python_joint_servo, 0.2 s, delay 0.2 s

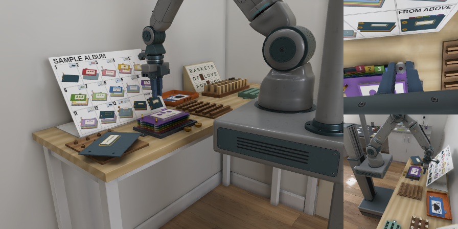R joints -1 35 -2 107 2 39 2, 556 -10 99, 0 0 -100, -9 -100 0, 16. Torso joints 510. Base. Camera -168 797 338, 60 -74 -29, -78 -62 -4
arm.servo_j([-0.010, 0.604, -0.039, 1.860, 0.034, 0.678, 0.041])
arm.gripper.move(0.016)
torso.move(0.510)
base.move(0.000, 0.000, 0.000)

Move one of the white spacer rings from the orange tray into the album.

arm.servo_j([-0.248, 0.567, -0.034, 1.931, 0.036, 0.646, 0.280])
arm.gripper.move(0.000)
base.move(0.000, 0.000, -0.001)
